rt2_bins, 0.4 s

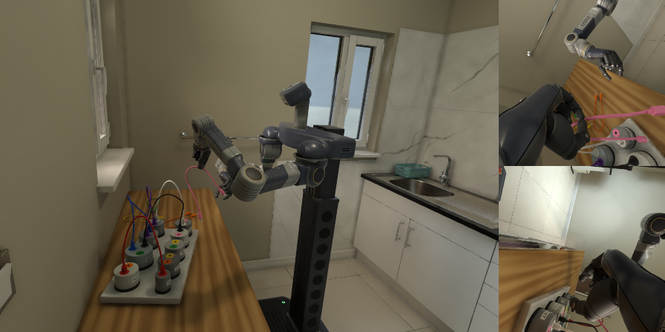R 347 -167 981, 60 58 -55, -69 72 0, 18, tips 15 24 124, 15 70 126, 7 43 74, -10 40 66, -21 39 60. L 467 -18 1170, 21 -8 -97, 33 94 0, 0, tips 18 -40 107, 19 -53 109, 6 -45 63, -10 -43 56, -22 -42 51. Base. Camera 602 1136 1504, -28 -92 -26, -96 27 6

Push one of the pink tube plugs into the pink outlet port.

0 128 127 128 128 128 128 208 128 128 128 128 128 128 128 128 128 128 128 128 128 128 128 123 68 128 127 124 90 255 128 128 128 128 128 128 128 128 128 128 128 128 128 128 128 128 128 128
